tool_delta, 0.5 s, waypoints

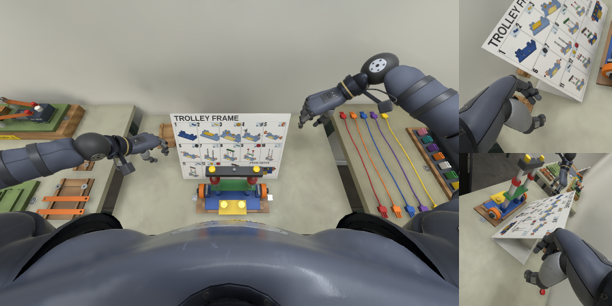R 285 461 348, 1 100 1, -99 1 -15, 24, tips 15 20 124, 15 74 126, 6 43 74, -10 40 66, -22 39 59. L -270 548 267, 0 100 -1, -64 0 -76, 28, tips 15 -26 124, 24 -69 126, 7 -68 125, -10 -40 66, -21 -39 60. Base. Head 0 63. Camera 691, 0 89 45, 100 0 0

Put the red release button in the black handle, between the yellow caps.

R386482624503464507499t500500500i500500500m500500500r500500500l500500500 L500500500500500500501t500500500i500499500m500500500r500500500l500500500 B500500500
